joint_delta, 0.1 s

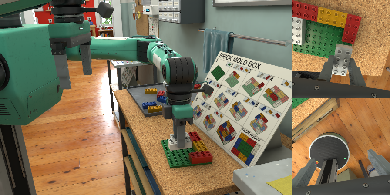R joints 127 58 -93 128 -57 100 -108, 382 -242 305, 0 0 -100, 0 -100 0, 110. L joints 87 1 -88 73 87 -91 91, 607 -110 77, -1 1 -100, 33 -94 -1, 30. Torso joints 546. Base. Camera 649 -786 451, -18 92 -33, 98 18 -5

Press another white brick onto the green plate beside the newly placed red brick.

L496486498484496503483470
